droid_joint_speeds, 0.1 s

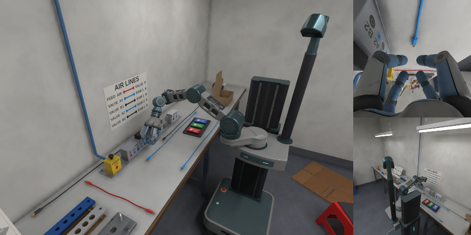R joints 47 46 54 64 -64 49 -90, 372 -571 115, 59 7 -80, 48 77 42, 33, tips 0 -26 157, 26 0 157, 0 26 157, -26 0 157. Torso joints 553. Base. Camera 1150 93 822, -76 -45 -47, -51 86 -1

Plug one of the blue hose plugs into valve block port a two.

[-0.26, 0.22, 0.16, 0.10, 0.27, -0.15, -0.32, 0.79, 0.000, 0.000, 0.000, 0.000, 0.000, 0.000, 0.000, 0.000, 0.000, 0.000, 0.000, 0.000, 0.000, 0.000, 0.000, 0.00]
